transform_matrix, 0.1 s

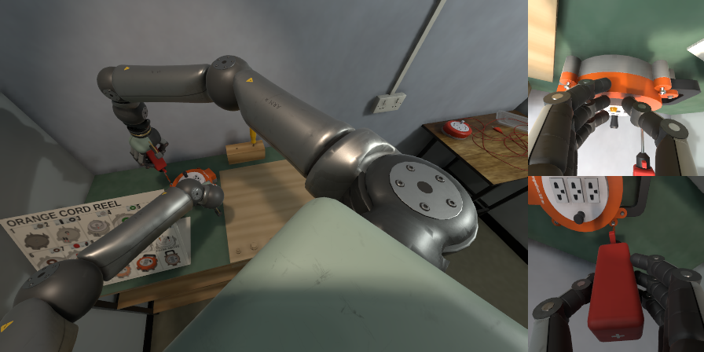R 747 -126 1022, 29 3 -96, -5 100 1, 35, tips 0 -27 144, 23 25 146, 0 26 146, -23 21 146. L 596 -183 873, 68 -7 -73, 10 100 -1, 13, tips 0 16 145, 23 -15 147, 0 -15 147, -23 -15 147. Base. Head -46 52. Camera 106 -54 1539, 43 -44 -79, -72 -70 0
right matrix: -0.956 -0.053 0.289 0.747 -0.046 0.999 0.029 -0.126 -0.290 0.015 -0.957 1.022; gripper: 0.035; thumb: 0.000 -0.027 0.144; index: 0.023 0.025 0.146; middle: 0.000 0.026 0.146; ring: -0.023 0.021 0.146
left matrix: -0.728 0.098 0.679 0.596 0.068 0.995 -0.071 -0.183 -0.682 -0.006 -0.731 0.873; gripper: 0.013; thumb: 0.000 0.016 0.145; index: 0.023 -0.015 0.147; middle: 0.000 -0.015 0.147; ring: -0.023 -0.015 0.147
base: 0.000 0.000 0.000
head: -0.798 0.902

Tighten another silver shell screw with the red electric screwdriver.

right matrix: -0.956 -0.053 0.288 0.749 -0.046 0.998 0.030 -0.127 -0.289 0.015 -0.957 1.021; gripper: 0.021; thumb: 0.000 0.005 0.131; index: 0.023 0.003 0.138; middle: 0.000 0.006 0.140; ring: -0.023 0.006 0.141
left matrix: -0.738 0.100 0.667 0.596 0.063 0.995 -0.079 -0.182 -0.672 -0.016 -0.741 0.862; gripper: 0.017; thumb: 0.000 0.020 0.147
